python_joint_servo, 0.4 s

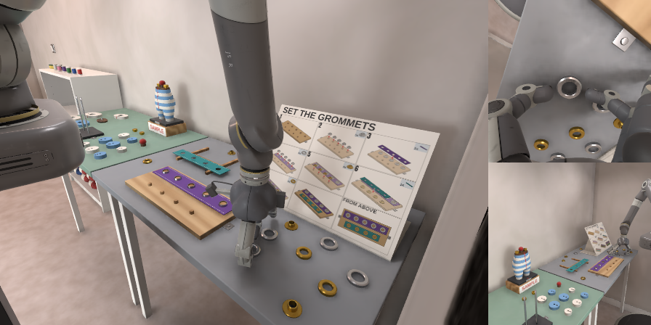R joints 52 49 23 123 -65 23 -20, 422 -213 14, 0 1 -100, 81 59 0, 47, tips 0 -37 158, 30 122 159, 0 34 160, -30 124 157. Torso joints 863. Camera 108 -553 435, 59 70 -41, 77 -64 1
arm.servo_j([0.910, 0.861, 0.407, 2.143, -1.137, 0.408, -0.357])
arm.gripper.move(0.047)
arm.move_thumb(0.000, -0.037, 0.158)
arm.move_index(0.030, 0.122, 0.159)
arm.move_middle(0.000, 0.034, 0.160)
arm.move_ring(-0.030, 0.124, 0.157)
torso.move(0.863)

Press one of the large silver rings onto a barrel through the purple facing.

arm.servo_j([0.886, 0.885, 0.381, 2.133, -1.163, 0.383, -0.316])
arm.gripper.move(0.048)
arm.move_thumb(0.000, -0.036, 0.158)
arm.move_index(0.030, 0.125, 0.157)
arm.move_ring(-0.030, 0.125, 0.157)
